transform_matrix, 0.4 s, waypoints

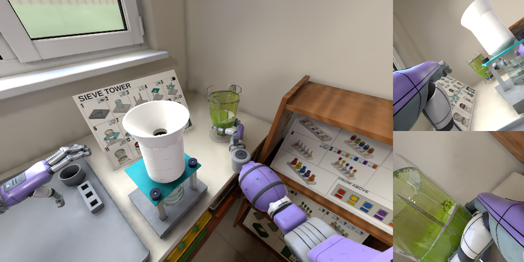R 696 -328 80, 95 31 -4, 31 -95 5, 96, tips 15 -12 123, 21 105 124, 6 96 127, -12 95 121. L 528 213 120, 35 -61 -71, -36 61 -71, 96, tips 16 36 106, 21 -130 107, 4 -131 108, -13 -131 105. Base. Head -18 39. Camera 178 -26 507, 74 -24 -63, -31 -95 0
right matrix: 0.019 0.310 0.950 0.696 0.061 -0.949 0.309 -0.328 0.998 0.052 -0.037 0.080; gripper: 0.096; thumb: 0.015 -0.012 0.123; index: 0.021 0.105 0.124; middle: 0.006 0.096 0.127; ring: -0.012 0.095 0.121
left matrix: -0.868 -0.355 0.348 0.528 -0.497 0.613 -0.614 0.213 0.005 -0.706 -0.708 0.120; gripper: 0.096; thumb: 0.016 0.036 0.106; index: 0.021 -0.130 0.107; middle: 0.004 -0.131 0.108; ring: -0.013 -0.131 0.105
base: 0.000 0.000 0.000
head: -0.312 0.686

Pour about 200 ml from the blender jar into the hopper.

right matrix: 0.054 0.311 0.949 0.693 0.059 -0.950 0.308 -0.330 0.997 0.039 -0.070 0.074; gripper: 0.082; thumb: 0.010 0.016 0.124; index: 0.021 0.079 0.129; middle: 0.005 0.077 0.125
left matrix: -0.868 -0.356 0.347 0.528 -0.497 0.613 -0.614 0.214 0.006 -0.706 -0.709 0.120; thumb: 0.016 0.037 0.106; index: 0.021 -0.131 0.107; middle: 0.004 -0.130 0.108
